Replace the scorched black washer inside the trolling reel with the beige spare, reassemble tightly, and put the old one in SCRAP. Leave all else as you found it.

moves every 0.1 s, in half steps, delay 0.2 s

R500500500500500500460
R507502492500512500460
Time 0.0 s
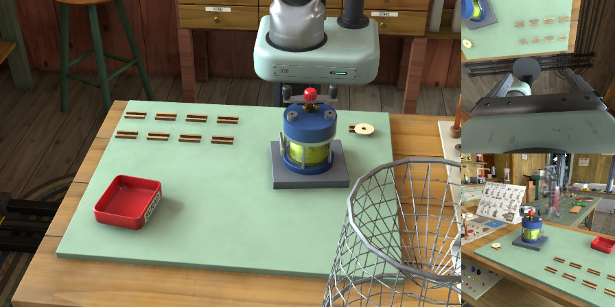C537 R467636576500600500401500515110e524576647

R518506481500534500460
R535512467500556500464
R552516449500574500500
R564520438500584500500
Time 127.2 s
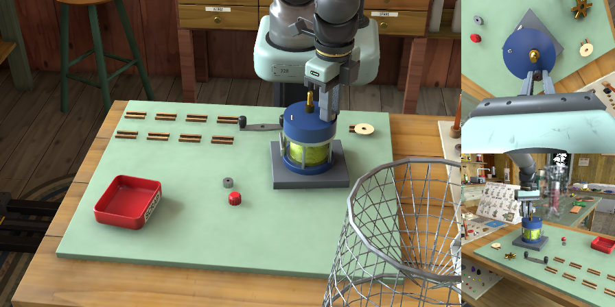C537 R534681515500600500559500581018e532593601

R500500500500392500500
R500500500500390500500
R500500500498390501500
R500500500498392501500e472502499
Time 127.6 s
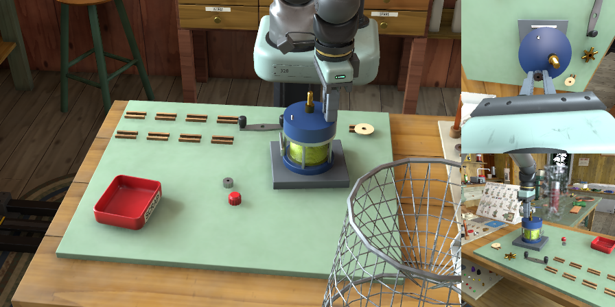C537 R534681515500600500481500598018e527594600

R500500500500392500500
R500500500500390500500
R500500500500390500500
R500500500500392500500
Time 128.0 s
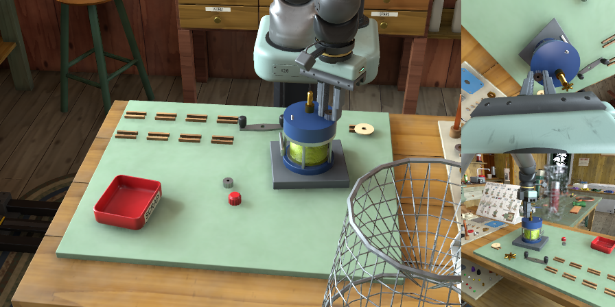C537 R534681515500600500414500552018e521594600

R500500500500392500500
R500500500500390500500
R500500500500390500500
R500500500500390500500e468510497
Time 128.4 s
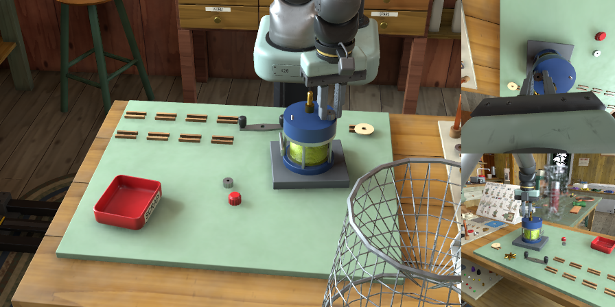C537 R534681515500600500404500472018e516596599

R500500500500392500500
R500500500500392500500
R500500500500390500500
R500500500500390500500
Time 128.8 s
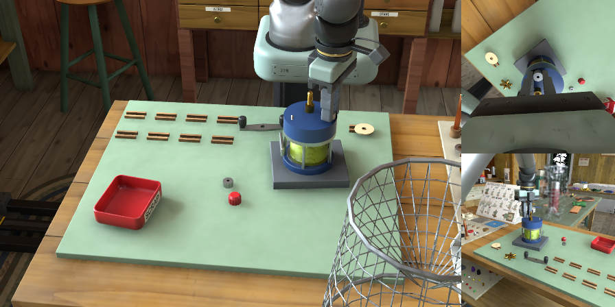C537 R534681515500600500466500406018e509598598

R500500500500392500500e466518495
R500500500500392500500
R500500500500390500500
R500500500500390500500
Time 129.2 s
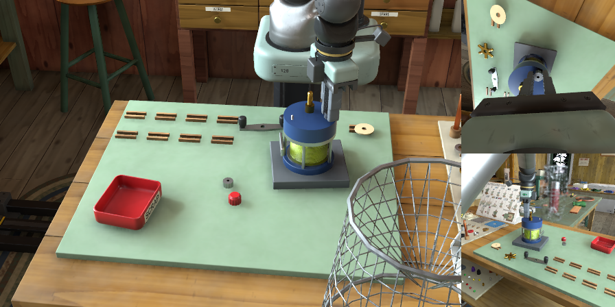C537 R534681515500600500537500407018e504601597

R500500500500392500500
R500500500500398500500e468524491
R500500500500436500500
hold
